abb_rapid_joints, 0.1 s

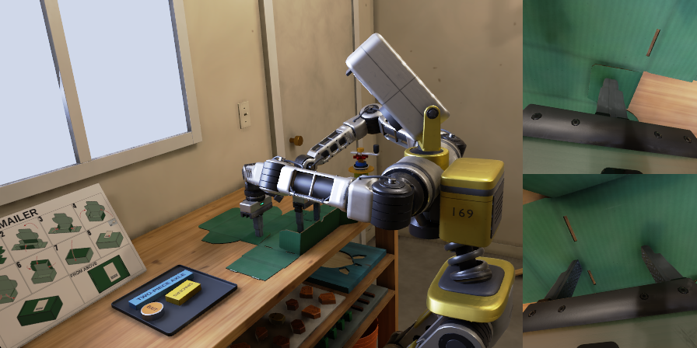R joints 107 26 -122 94 -76 65 -117, 463 -117 15, 1 0 -100, 4 100 0, 93. L joints 96 1 -115 47 -68 76 -139, 565 33 22, 0 0 -100, 3 100 0, 0. Torso joints 343. Base. Camera -277 1074 622, 59 -76 -29, -80 -59 -10
T_ROB_R: MoveAbsJ [106.9,26.1,-122.0,94.0,-75.7,65.1,-116.9], vmax, fine, tool0;
T_ROB_R: g_MoveTo 92.9;
T_ROB_L: MoveAbsJ [96.1,0.8,-115.4,47.4,-67.9,76.2,-139.4], vmax, fine, tool0;
T_ROB_L: g_MoveTo 0.0;
Set_torso [343.3];
Set_base [0.0,0.0,0.0];

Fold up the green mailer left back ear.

T_ROB_R: MoveAbsJ [105.3,25.8,-122.7,93.6,-76.5,63.7,-117.7], vmax, fine, tool0;
T_ROB_R: g_MoveTo 93.0;
T_ROB_L: MoveAbsJ [99.6,2.0,-117.5,48.6,-64.3,77.1,-140.7], vmax, fine, tool0;
Set_torso [340.6];
Set_base [0.0,-0.1,0.0];
